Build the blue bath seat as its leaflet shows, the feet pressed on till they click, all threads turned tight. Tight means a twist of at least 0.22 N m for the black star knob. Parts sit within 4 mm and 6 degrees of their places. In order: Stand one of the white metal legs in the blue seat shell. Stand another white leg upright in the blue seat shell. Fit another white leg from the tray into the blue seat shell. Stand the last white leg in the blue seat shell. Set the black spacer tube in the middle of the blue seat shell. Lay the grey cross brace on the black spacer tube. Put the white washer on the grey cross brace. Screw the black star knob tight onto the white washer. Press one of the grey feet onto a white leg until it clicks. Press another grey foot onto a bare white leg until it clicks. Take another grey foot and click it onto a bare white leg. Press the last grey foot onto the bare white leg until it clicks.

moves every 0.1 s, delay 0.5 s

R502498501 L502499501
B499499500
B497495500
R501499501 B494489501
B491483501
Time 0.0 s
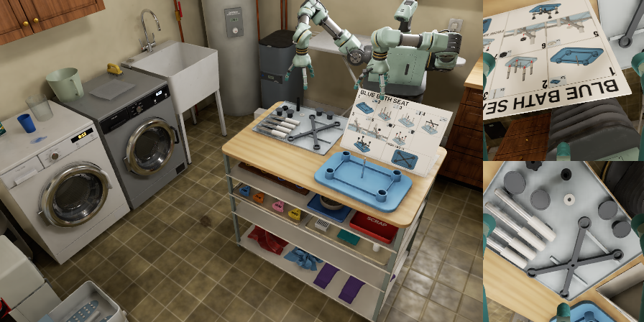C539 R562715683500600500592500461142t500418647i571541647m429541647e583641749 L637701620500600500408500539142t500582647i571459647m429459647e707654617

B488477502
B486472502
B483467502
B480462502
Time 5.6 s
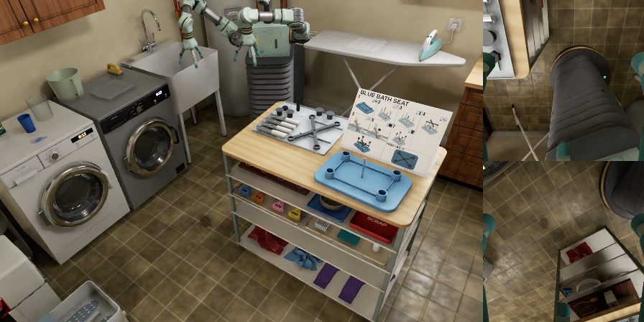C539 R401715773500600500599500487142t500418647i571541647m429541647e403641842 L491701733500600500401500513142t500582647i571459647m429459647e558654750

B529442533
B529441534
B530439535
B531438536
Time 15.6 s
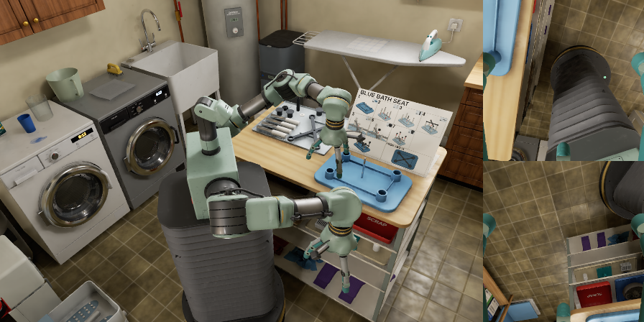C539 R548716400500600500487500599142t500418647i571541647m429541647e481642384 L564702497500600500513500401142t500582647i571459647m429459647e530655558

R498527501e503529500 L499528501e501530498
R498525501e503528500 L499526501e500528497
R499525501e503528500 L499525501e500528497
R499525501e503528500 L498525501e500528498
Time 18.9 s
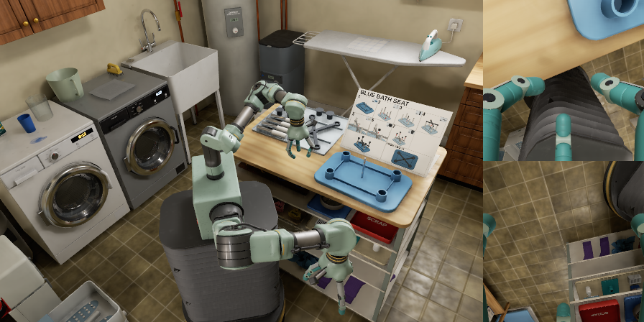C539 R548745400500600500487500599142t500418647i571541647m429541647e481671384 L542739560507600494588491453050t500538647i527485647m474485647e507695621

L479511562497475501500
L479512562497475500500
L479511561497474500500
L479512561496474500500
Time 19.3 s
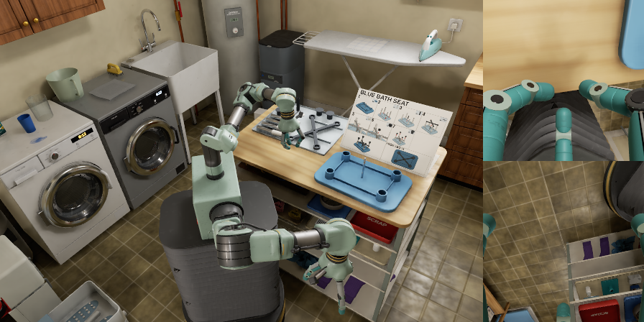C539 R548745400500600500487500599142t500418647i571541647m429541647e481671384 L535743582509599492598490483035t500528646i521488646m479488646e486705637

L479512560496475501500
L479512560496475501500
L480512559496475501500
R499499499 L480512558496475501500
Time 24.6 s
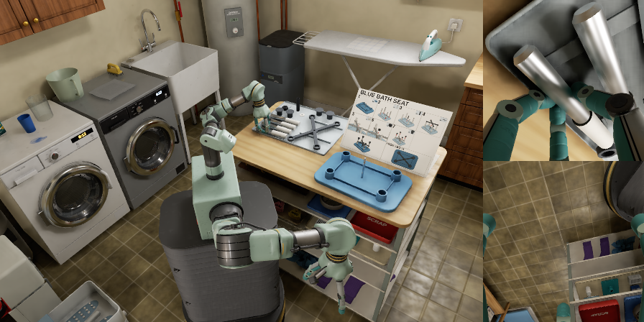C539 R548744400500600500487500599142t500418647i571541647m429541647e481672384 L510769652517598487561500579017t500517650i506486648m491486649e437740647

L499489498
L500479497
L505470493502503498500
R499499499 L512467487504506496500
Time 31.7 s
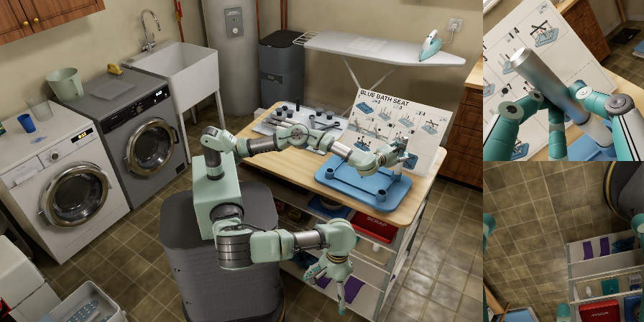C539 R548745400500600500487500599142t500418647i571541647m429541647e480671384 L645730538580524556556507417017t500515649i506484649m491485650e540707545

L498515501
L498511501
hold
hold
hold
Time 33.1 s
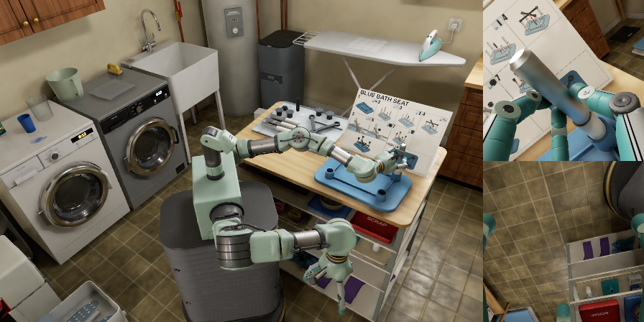C539 R548745400500600500487500599142t500418647i571541647m429541647e481671384 L645739538579524556556507417033t500524645i511481648m474490649e541711545

Lt500497502i498501500
hold
hold
Lm497503498
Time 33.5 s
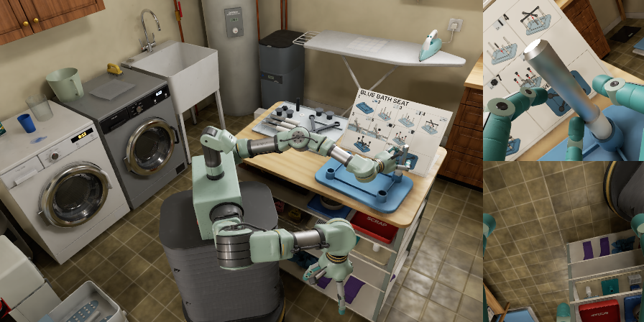C539 R548745400500600500487500599142t500418647i571541647m429541647e481671384 L645738538579524556556507417052t500543643i513480649m464498643e541711545

Lm497502497
Lm497502496
L498498501500500500500m497501496
L493494498m497500497
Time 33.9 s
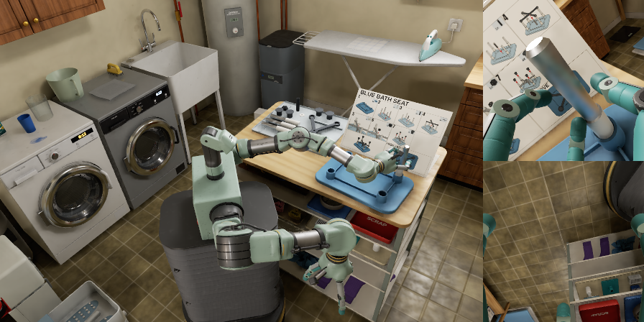C539 R548745400500600500487500599142t500418647i571541647m429541647e481671384 L645738538580524556556507417048t500540648i509482649m464500642e541711545

L486488495m498499497
L479480492t500498500i502503500
L474474491498500500500t500496500i505505499
L470472500494499500500t500496499i506506498
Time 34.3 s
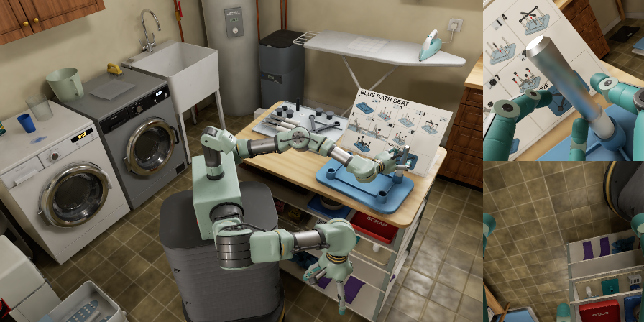C539 R548745400500600500487500599142t500418647i571541647m429541647e481671384 L645739538580524556556507417048t500540648i509482649m464501639e541711545

L467473512488498500500t500496499i505504498
L464475528482497499500i503502499
L461477538478496499500i502501500
L458480545476495499500i501501500
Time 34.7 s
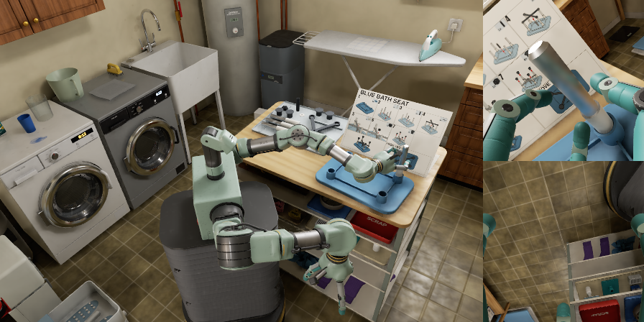C539 R548745400500600500487500599142t500418647i571541647m429541647e480671384 L642736536580524556556507417049t500539648i510483649m461501635e540707546

L457482547475494500500
L456486548474493500500
L456489548474492501500
L456494549475492501500
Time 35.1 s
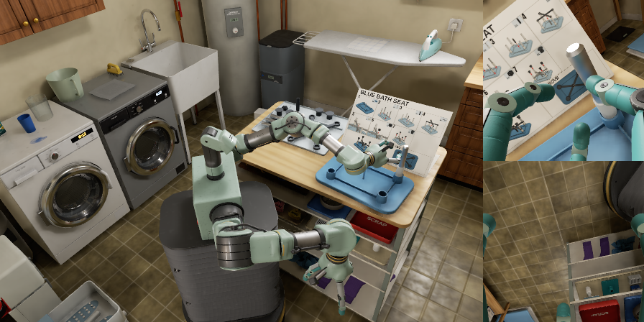C539 R548745400500600500487500599142t500418647i571541647m429541647e481671384 L633728538579529554557499418046t500535647i515489647m461501634e536694553

L456497550475491501500
L455500551476490501500
L454502551476490502500
L454505551476489502500
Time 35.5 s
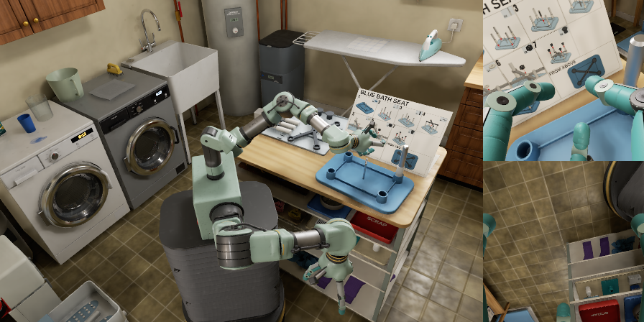C539 R548745400500600500487500599142t500418647i571541647m429541647e481671384 L617723553576544548562473426046t500534647i516490647m461501634e526683581

L454508551476489503500
L454510552477488503500
L454512552477487504500
L454514552478486504500
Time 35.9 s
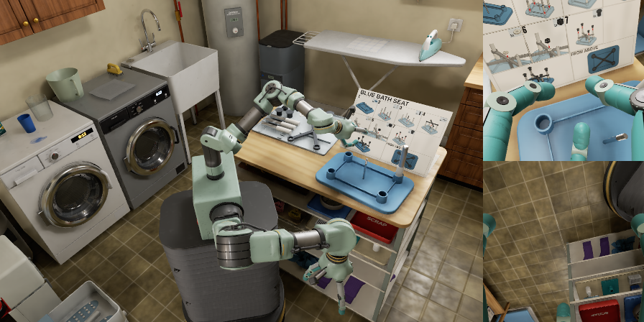C539 R548745400500600500487500599142t500418647i571541647m429541647e481671384 L603722569572556541568455443046t500534647i516490647m461501634e515684602

L454516552478486505500
L454517552479486505500
L454518552479485506500
L454519551480485506500
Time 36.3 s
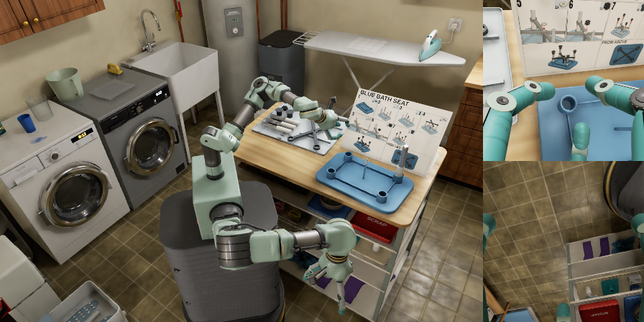C539 R548745400500600500487500599142t500418647i571541647m429541647e481671384 L590725583566567534574445462046t500534647i516490647m461501634e506688617

L454521551480484507500
L454521551481484507500
L455521551481483508500
L455521550482483508500
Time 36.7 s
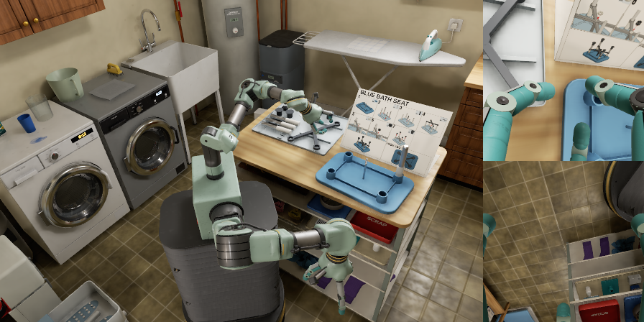C539 R548744400500600500487500599142t500418647i571541647m429541647e481671384 L575730599559577526581442488046t500534647i516490647m461501634e491697632

L455521549482483509500
L455521549483482509500
L456521549484482510500
L457521548485481510500
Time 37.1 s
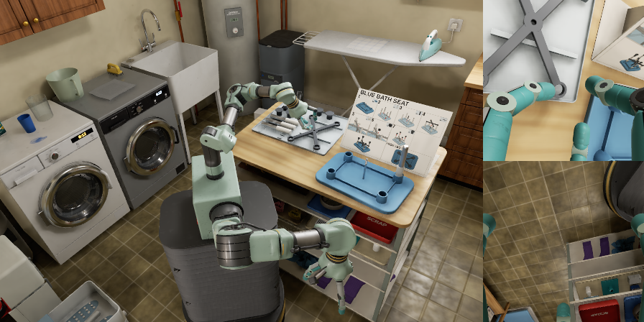C539 R548744400500600500487500599142t500418647i571541647m429541647e481671384 L560737615550585517584448515046t500534647i516490647m461501634e475709642

L457520548485481511500
L458519547486481511500
L458518546486481511500
L461516543488482511500
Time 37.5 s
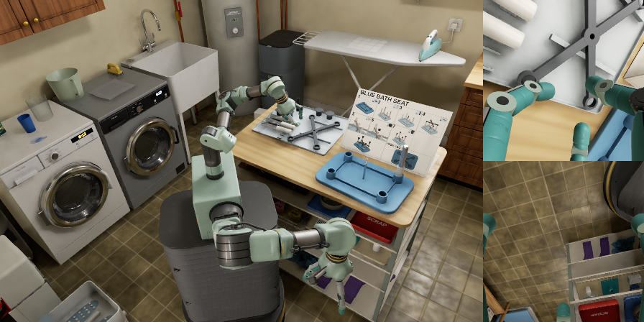C539 R548744400500600500487500599142t500418647i571541647m429541647e481671384 L543746632538592506582463543046t500534647i516490647m461501634e458722648

L465514538489484511500
L473510529492488509500
L481506520495492506500
L489502511497495503500
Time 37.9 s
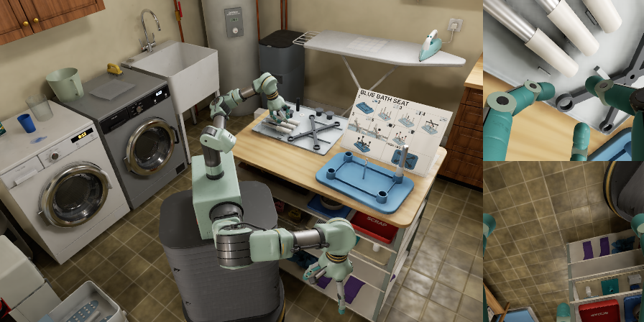C539 R548744400500600500487500599142t500418647i571541647m429541647e481671384 L531752646529596498575479562046t500534647i516490647m461501634e451727648

hold
hold
hold
hold
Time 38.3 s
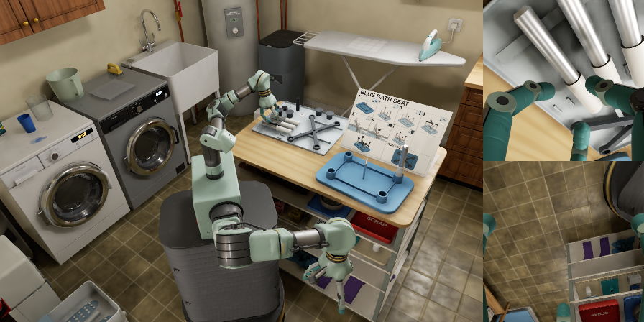C539 R548744400500600500487500599142t500418647i571541647m429541647e481671384 L518757659518598488563498578046t500534647i516490647m461501634e447731648

hold
hold
L500498497
hold
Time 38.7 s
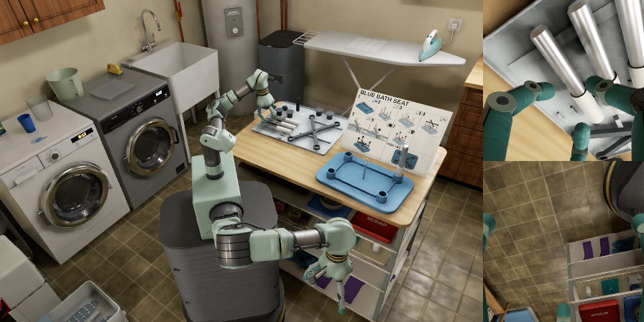C539 R548744400500600500487500599142t500418647i571541647m429541647e481671384 L516758661517598487561500580046t500534647i516490647m461501634e447732648

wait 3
Lm518497507
Lm521492507
Lm521493506
Lm511495505
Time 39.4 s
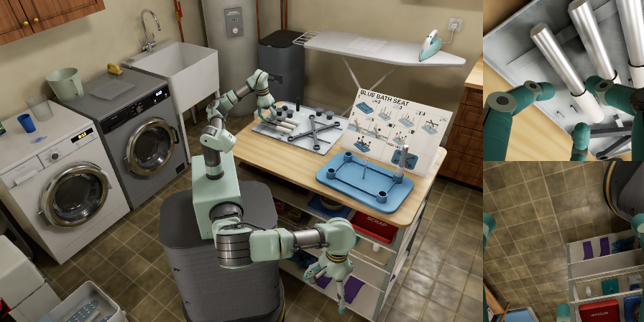C539 R548744400500600500487500599142t500418647i571541647m429541647e481671384 L516758660517598487561500580046t500534647i516490647m461501634e447732648

Lm504497505
hold
hold
hold
hold
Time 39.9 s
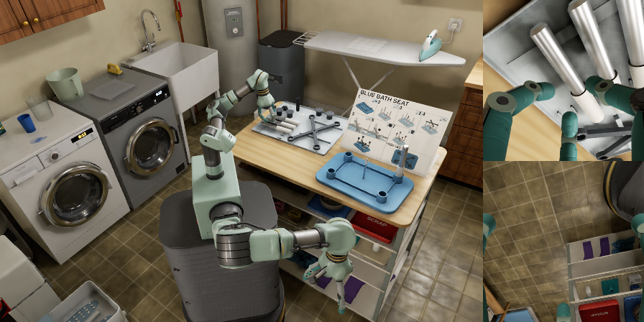C539 R548744400500600500487500599142t500418647i571541647m429541647e481671384 L516758660517598487561500580034t500534647i516490647m479493642e447732648

L499507499
L499515498501500500500
L498523498
L498525498
L499523499
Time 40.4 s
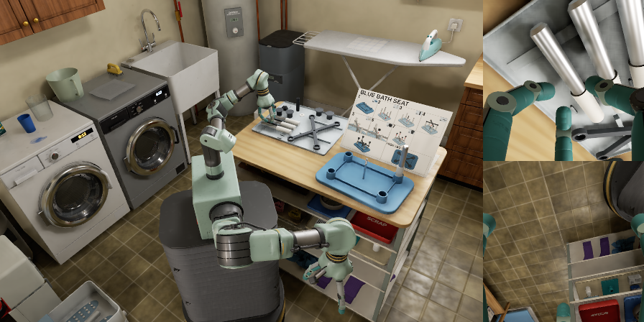C539 R548744400500600500487500599142t500418647i571541647m429541647e481671384 L516758661517598487561500580032t500534647i516490647m483490647e447732648

L499518499500500500500
L499511499
hold
hold
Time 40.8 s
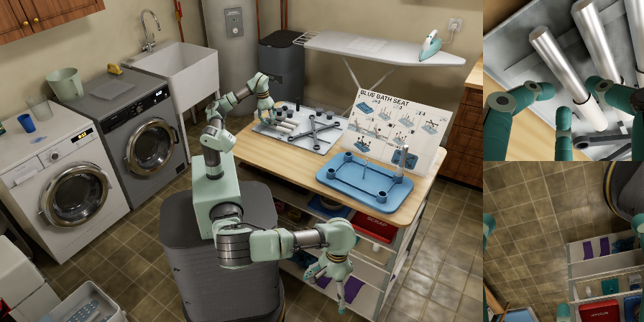C539 R548744400500600500487500599142t500418647i571541647m429541647e481671384 L516764660517598488561500580032t500534647i516490647m483491647e445734648

hold
hold
Lt500482501i486508496m511506499
Lt500480500
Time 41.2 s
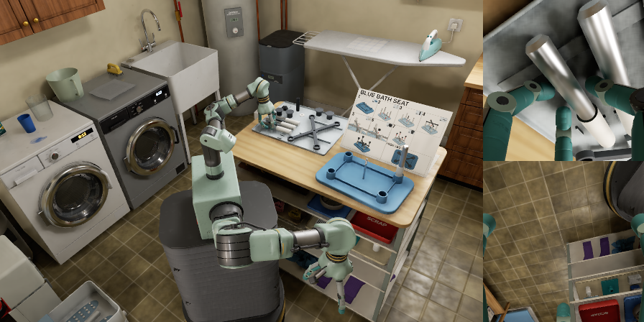C539 R548744400500600500487500599142t500418647i571541647m429541647e481671384 L516769660516598488561500580032t500534647i516490647m483491647e443735648

Lt500478497
Lt500474492i487512493m511508496
Lt500472489i487515492m513513493
Lt500474490i489517492m512515493
Li491517492m511515493
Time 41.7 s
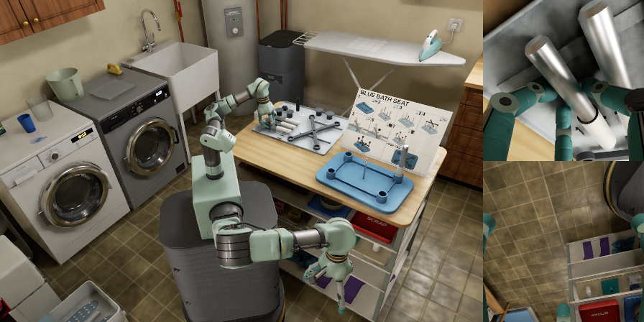C539 R548744400500600500487500599142t500418647i571541647m429541647e481671384 L516769660516598488561500580020t500527648i511493646m488492647e443735648

Lm510515493
Lt500475489i492517492
hold
hold
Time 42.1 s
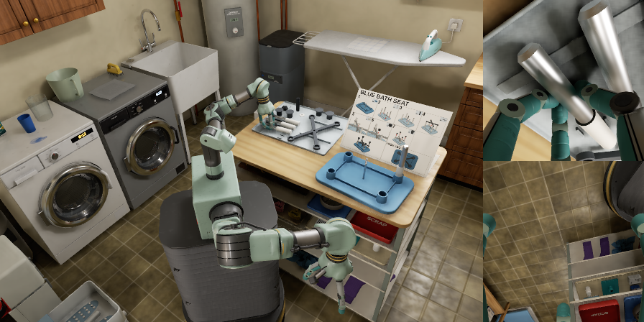C539 R548744400500600500487500599142t500418647i571541647m429541647e481671384 L516769660516598488561500580014t500521650i505490647m492490648e443735648

L499489499
L500480499500501500500
L502473496502504498500
L504473492504507496500
L506476486506511492500
L509479482508515490500
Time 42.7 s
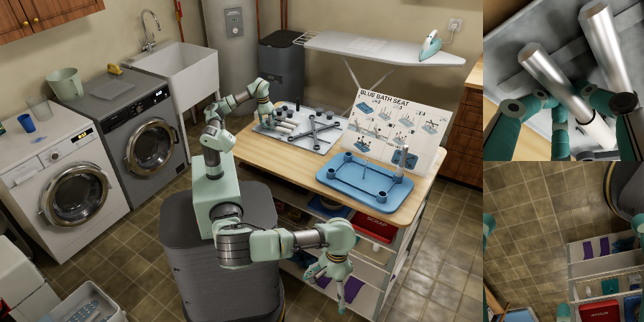C539 R548744400500600500487500599142t500418647i571541647m429541647e481671384 L516769660516598488561500580014t500522651i505490647m492490649e443735648

L512481476509517488500
L516483471511518488500
L520483465511519488500
L524482459512519488500
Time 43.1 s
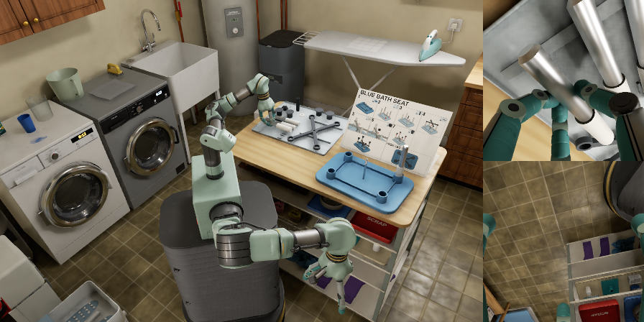C539 R548744400500600500487500599142t500418647i571541647m429541647e481671384 L518761658519598490565495575014t500522651i505490647m492490649e445733648

L528482453512519488500
L531482449513518489500
L533482445513517489500
L534482443513517490500e528473498
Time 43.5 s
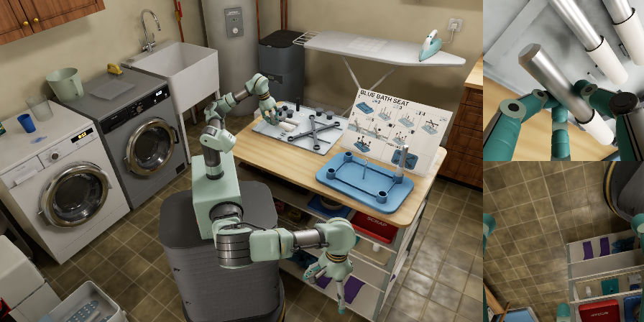C539 R548744400500600500487500599142t500418647i571541647m429541647e481671384 L523756650530595497577478560014t500522651i505490647m492490649e444733648

L535483441513516490500e533468496
L536483441513516491500e538463493
L536484440513515492500
L536484440513514492500
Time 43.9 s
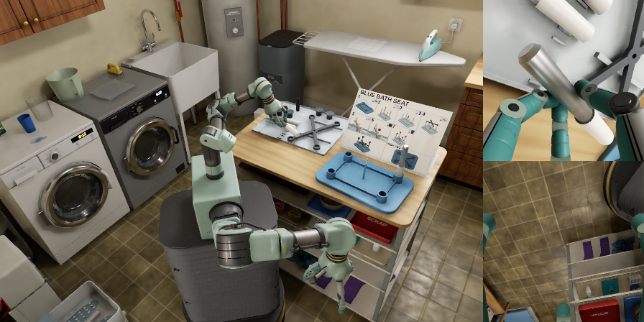C539 R548744400500600500487500599142t500418647i571541647m429541647e481671384 L532751638540592502583463542014t500522651i505490647m492490649e447731648

L536485440513513492500
L536486440513513493500
L537486440514513493500
L537486440514512493500e557462467
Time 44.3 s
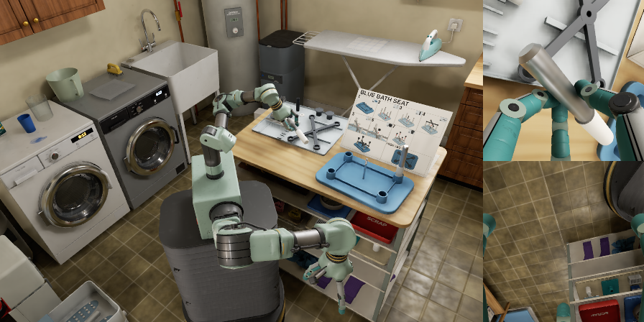C539 R548745400500600500487500599142t500418647i571541647m429541647e481671384 L544746619549587508584450520014t500522651i505490647m492490649e457722648

L537486440514512493500e556463461
L537487440514511494500
L536488441514511494500
L537488441515511494500
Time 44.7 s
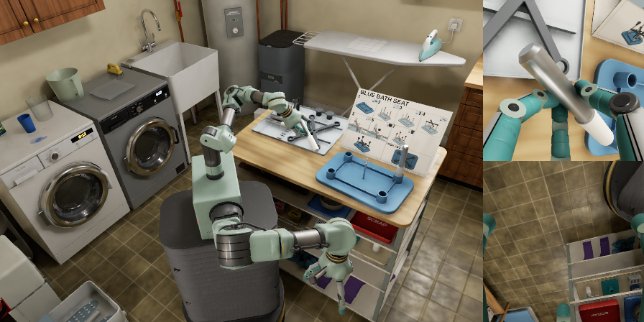C539 R548744400500600500487500599142t500418647i571541647m429541647e481671384 L559741598558580514581442496014t500522651i505490647m492490649e478706641

L536488441515511494500
L537488440516511494500
L536488440516510495500
L537489441517510495500
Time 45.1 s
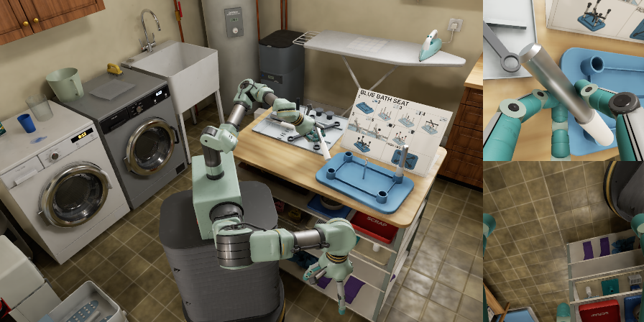C539 R548745400500600500487500599142t500418647i571541647m429541647e481671384 L570737582564575518577439479014t500522651i505490647m492490649e491697632

L537489441518510495500
L537489441519510495500
L536489441520510495500
L536490442520510495500
